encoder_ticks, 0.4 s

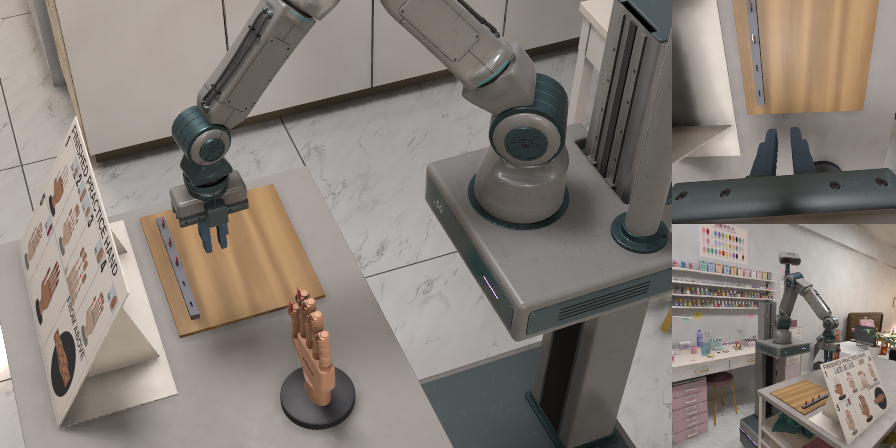R joints 32 38 28 105 -25 43 97, 553 -94 176, 0 0 -100, -100 -3 0, 14. Torso joints 602. Base. Camera 796 1143 1470, -24 -66 -71, -93 35 -1
2413,2478,2367,3246,1766,2535,3156,14,602,0,0,2048

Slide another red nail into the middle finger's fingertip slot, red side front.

2451,2605,2333,3134,1722,2522,3113,14,601,0,0,2048
